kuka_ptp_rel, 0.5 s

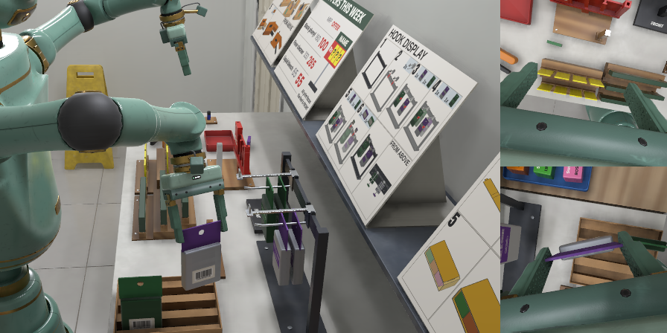R joints 122 40 -124 113 -128 104 -76, 468 -276 227, 16 -39 -91, -93 -38 0, 83. L joints 121 72 -94 104 134 -117 71, 467 402 363, 26 0 -97, 0 -100 0, 110. Torso joints 360. Base. Camera 398 -1288 856, 14 89 -43, 99 -14 4

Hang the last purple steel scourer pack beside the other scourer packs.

R: PTP_REL {A1 1.01, A2 1.77, A3 -0.27, A4 3.00, A5 -1.66, A6 -8.07, A7 -12.22}
R: GRIP(79.4)
